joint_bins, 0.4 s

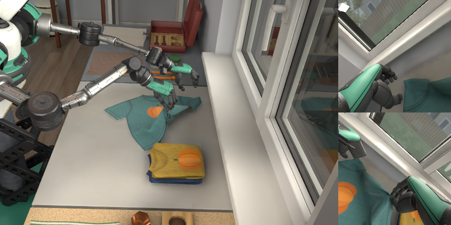R joints 88 33 -70 83 43 -69 49, 700 -123 135, 16 -1 -99, 99 2 16, 0, tips 17 45 121, 20 60 126, 4 57 125, -12 53 122, -28 54 109. L joints 89 13 -78 47 28 -49 60, 812 119 76, 33 5 -94, -93 -14 -34, 41, tips 15 -19 124, 21 -75 126, 4 -75 126, -13 -75 122, -28 -77 110. Torso joints 177. Base. Camera 649 -1189 870, 5 81 -58, 100 -2 6

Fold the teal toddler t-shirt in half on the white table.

128 128 128 128 128 128 128 0 128 128 128 128 128 128 128 128 128 128 128 128 128 128 128 127 147 137 168 149 86 124 119 128 129 129 128 127 128 128 127 128 128 126 128 128 127 128 128 128 128 128
